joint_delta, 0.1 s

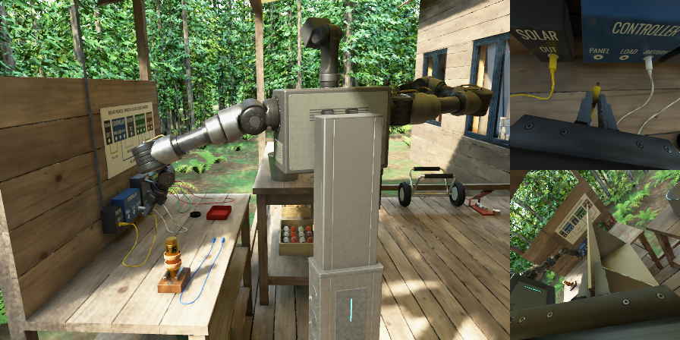R joints 96 83 -80 112 -32 44 -65, 483 -328 1365, 30 91 -29, 76 -42 -50, 3. L joints 13 71 -25 90 -60 -48 -34, 428 688 944, 24 49 -84, 89 -46 -1, 12. Torso joints 886. Base. Camera -1148 442 1471, 96 -15 -23, -16 -99 -3

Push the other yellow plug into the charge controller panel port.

R495504499502515501504497 L561443498431459430538490 B500500500
